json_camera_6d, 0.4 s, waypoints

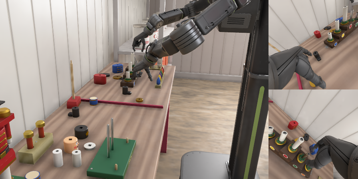R 27 -246 1652, -4 94 34, -99 -9 14, 21, tips 12 16 105, 13 63 106, 6 37 60, -8 35 52, -18 32 47. L 38 -56 1333, 10 82 56, 93 12 -34, 61, tips 13 10 103, 12 -89 104, 5 -36 62, -8 -34 56, -18 -33 50. Base. Camera 507, 1 -94 -34
{"right": {"position": [0.027, -0.246, 1.652], "rotation": [-0.163, 0.333, -0.929, -0.986, -0.088, 0.141], "gripper": 0.021, "thumb": [0.012, 0.016, 0.105], "index": [0.013, 0.063, 0.106], "middle": [0.006, 0.037, 0.060], "ring": [-0.008, 0.035, 0.052], "little": [-0.018, 0.032, 0.047]}, "left": {"position": [0.038, -0.056, 1.333], "rotation": [0.341, -0.560, 0.755, 0.935, 0.117, -0.336], "gripper": 0.061, "thumb": [0.013, 0.010, 0.103], "index": [0.012, -0.089, 0.104], "middle": [0.005, -0.036, 0.062], "ring": [-0.008, -0.034, 0.056], "little": [-0.018, -0.033, 0.050]}, "base": [0.000, 0.000, 0.000]}

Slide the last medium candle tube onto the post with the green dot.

{"right": {"position": [0.121, -0.249, 1.789], "rotation": [-0.647, 0.250, -0.721, -0.762, -0.235, 0.603], "gripper": 0.022, "thumb": [0.012, 0.016, 0.105], "index": [0.013, 0.064, 0.106], "middle": [0.005, 0.037, 0.062], "ring": [-0.008, 0.035, 0.054], "little": [-0.018, 0.033, 0.050]}, "left": {"position": [0.038, -0.056, 1.333], "rotation": [0.341, -0.559, 0.755, 0.935, 0.116, -0.336], "gripper": 0.061, "thumb": [0.013, 0.011, 0.104], "index": [0.012, -0.089, 0.104], "middle": [0.005, -0.037, 0.062], "ring": [-0.008, -0.034, 0.055], "little": [-0.018, -0.033, 0.050]}, "base": [0.000, 0.000, 0.000]}
